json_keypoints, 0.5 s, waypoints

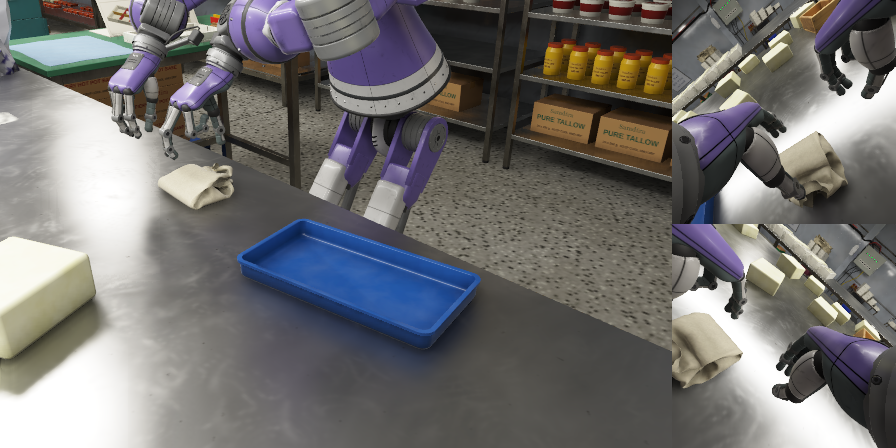R 431 -136 93, 1 0 -100, 96 29 1, 21, tips 15 29 125, 24 65 126, 6 65 125, -10 40 66. L 403 9 91, 1 0 -100, -100 2 -1, 85, tips 15 4 125, 24 -97 126, 6 -97 125, -10 -40 66. Base. Camera 944 931 466, -62 -64 -46, -72 69 0
{"right": {"points": [429.8, -135.7, 213.4, 411.9, -141.8, 93.2, 451.0, -130.0, 93.7], "thumb": [15.2, 29.1, 124.8], "index": [23.8, 65.2, 125.8], "middle": [6.1, 64.7, 125.5], "ring": [-10.1, 40.4, 66.3]}, "left": {"points": [401.6, 9.6, 211.4, 349.9, 10.2, 90.9, 455.3, 8.3, 91.8], "thumb": [15.1, 3.7, 124.6], "index": [23.9, -96.7, 125.5], "middle": [6.2, -96.7, 125.4], "ring": [-9.9, -40.5, 66.2]}, "base": [0.0, 0.0, 0.000]}

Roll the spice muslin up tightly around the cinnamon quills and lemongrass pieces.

{"right": {"points": [429.9, -135.5, 213.6, 411.8, -141.7, 93.4, 451.2, -129.8, 93.9], "thumb": [15.4, 28.5, 124.9], "index": [23.9, 65.3, 125.8], "middle": [5.9, 64.3, 125.6], "ring": [-10.0, 40.4, 66.4]}, "left": {"points": [423.4, 8.5, 167.4, 371.2, 9.8, 47.3, 476.0, 8.0, 47.5], "thumb": [15.4, 3.9, 124.1], "index": [23.8, -96.7, 125.5], "ring": [-9.9, -40.5, 66.3]}}
